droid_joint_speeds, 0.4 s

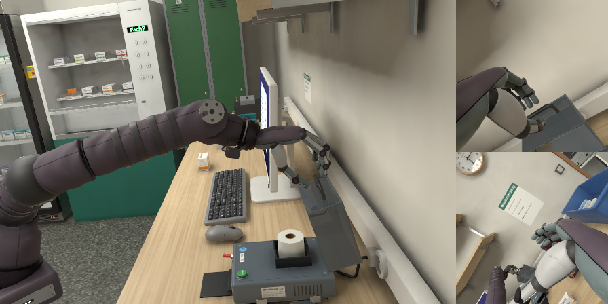R joints 16 5 10 110 90 60 -29, 530 -70 392, -7 99 13, 100 7 -1, 114, tips 15 -24 137, 21 109 141, 4 109 141, -13 110 136, -28 111 118. L joints -16 70 -112 67 95 35 -29, 693 644 259, 37 37 -85, -60 -60 -52, 26, tips 15 -21 140, 21 -62 140, 4 -62 140, -12 -62 136, -27 -65 121. Torso joints 530. Camera 1136 27 569, -72 63 -30, 68 73 -11

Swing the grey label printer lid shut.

[0.00, 0.00, 0.00, 0.00, 0.00, 0.00, 0.00, 0.00, 0.000, 0.000, 0.000, 0.000, 0.000, 0.000, 0.000, 0.000, 0.000, 0.000, 0.000, 0.000, 0.000, 0.000, 0.000, 0.02, 0.01, 0.03, -0.02, 0.01, -0.02, 0.00, 0.80, -0.002, 0.005, 0.002, 0.000, -0.003, 0.002, 0.000, 0.005, -0.001, 0.000, 0.000, 0.000, 0.000, 0.000, 0.000, 0.000]
